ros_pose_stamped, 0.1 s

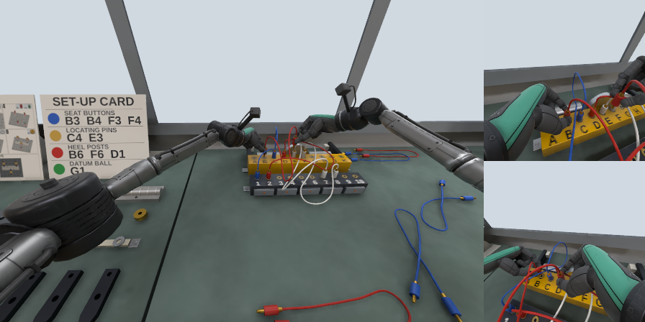R 716 -220 150, 1 69 -72, 100 0 0, 3, tips 15 33 124, 16 58 126, 6 44 64, -10 42 57, -22 41 52. L 738 -113 97, 6 -68 -73, -100 1 -9, 2, tips 14 -35 124, 16 -60 126, 6 -45 63, -10 -43 56, -22 -41 51. Base. Camera 190 -4 430, 82 -4 -58, -4 -100 1
right_pose: {position: {x: 0.7164, y: -0.2196, z: 0.1503}, orientation: {x: -0.657, y: -0.656, z: -0.265, w: 0.261}}
right_gripper: {position: 0.0034}
right_thumb: {thumb_x: 0.0147, thumb_y: 0.0327, thumb_z: 0.1244}
right_index: {index_x: 0.0158, index_y: 0.0578, index_z: 0.1259}
right_middle: {middle_x: 0.0062, middle_y: 0.0443, middle_z: 0.0640}
right_ring: {ring_x: -0.0102, ring_y: 0.0423, ring_z: 0.0573}
right_little: {little_x: -0.0216, little_y: 0.0415, little_z: 0.0519}
left_pose: {position: {x: 0.7380, y: -0.1128, z: 0.0968}, orientation: {x: 0.645, y: -0.672, z: 0.284, w: 0.229}}
left_gripper: {position: 0.0021}
left_thumb: {thumb_x: 0.0144, thumb_y: -0.0354, thumb_z: 0.1242}
left_index: {index_x: 0.0160, index_y: -0.0596, index_z: 0.1255}
left_middle: {middle_x: 0.0065, middle_y: -0.0455, middle_z: 0.0628}
left_ring: {ring_x: -0.0103, ring_y: -0.0432, ring_z: 0.0559}
left_little: {little_x: -0.0219, little_y: -0.0415, little_z: 0.0509}
base: {forward: 0.0000, left: 0.0000, turn_left: 0.000}

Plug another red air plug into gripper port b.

right_pose: {position: {x: 0.7165, y: -0.2196, z: 0.1499}, orientation: {x: -0.657, y: -0.656, z: -0.265, w: 0.261}}
right_gripper: {position: 0.0000}
right_thumb: {thumb_x: 0.0159, thumb_y: 0.0409, thumb_z: 0.1221}
right_index: {index_x: 0.0172, index_y: 0.0482, index_z: 0.1223}
right_middle: {middle_x: 0.0061, middle_y: 0.0443, middle_z: 0.0641}
right_ring: {ring_x: -0.0103, ring_y: 0.0422, ring_z: 0.0571}
right_little: {little_x: -0.0212, little_y: 0.0415, little_z: 0.0520}
left_pose: {position: {x: 0.7382, y: -0.1124, z: 0.0960}, orientation: {x: 0.645, y: -0.670, z: 0.282, w: 0.234}}
left_gripper: {position: 0.0002}
left_thumb: {thumb_x: 0.0164, thumb_y: -0.0509, thumb_z: 0.1191}
left_index: {index_x: 0.0183, index_y: -0.0442, index_z: 0.1202}
left_middle: {middle_x: 0.0064, middle_y: -0.0447, middle_z: 0.0635}
left_ring: {ring_x: -0.0107, ring_y: -0.0428, ring_z: 0.0554}
left_little: {little_x: -0.0215, little_y: -0.0414, little_z: 0.0509}
base: {forward: 0.0001, left: 0.0001, turn_left: 0.000}
